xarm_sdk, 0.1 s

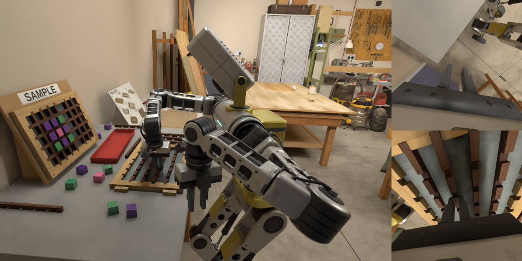R 343 -64 32, -11 -23 -97, 97 -23 -6, 11. L 249 330 131, 0 -1 -100, -98 -22 0, 23. Base. Camera 350 851 536, -16 -92 -35, -99 16 3
right.set_servo_cartesian([342.5, -63.8, 32.2, -176.4, 14.2, 77.8])
right.set_gripper_position(85)
left.set_servo_cartesian([249.1, 329.6, 131.5, 179.8, -0.3, -77.2])
left.set_gripper_position(178)
base.move(0.0, 0.0, 0.0)

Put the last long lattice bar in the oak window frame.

right.set_servo_cartesian([343.4, -64.3, 27.2, -178.6, 14.2, 77.2])
right.set_gripper_position(0)
left.set_servo_cartesian([249.4, 329.4, 131.2, 179.8, -0.3, -77.2])
base.move(0.0, -0.1, 0.0)
